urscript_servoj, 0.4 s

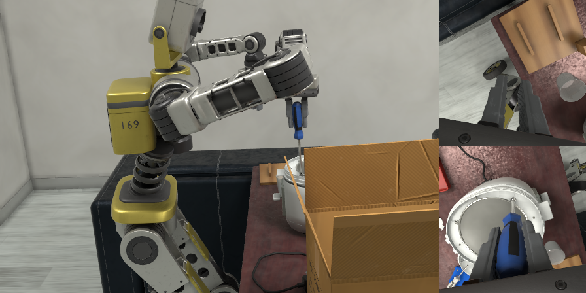R joints 113 28 -92 111 -69 92 11, 358 -63 319, 3 -1 -100, -95 30 -3, 24. L joints 96 96 -87 127 96 -99 74, 290 391 243, -1 0 -100, 69 -73 0, 15. Torso joints 394. Base. Camera 128 -1618 817, 1 94 -33, 100 -4 -7
servoj([1.9798, 0.4851, -1.6057, 1.9427, -1.2083, 1.5972, 0.1846]) # right
rq_move(200) # right
servoj([1.6835, 1.6789, -1.5104, 2.2128, 1.6699, -1.7219, 1.2998]) # left
rq_move(221) # left
set_torso([0.394])
set_base([0.000, 0.000, 0.0000])

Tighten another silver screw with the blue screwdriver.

servoj([2.0610, 0.4543, -1.7196, 1.9138, -1.1422, 1.5242, 1.0419]) # right
rq_move(255) # right
servoj([1.6835, 1.6767, -1.5106, 2.2104, 1.6700, -1.7219, 1.2996]) # left
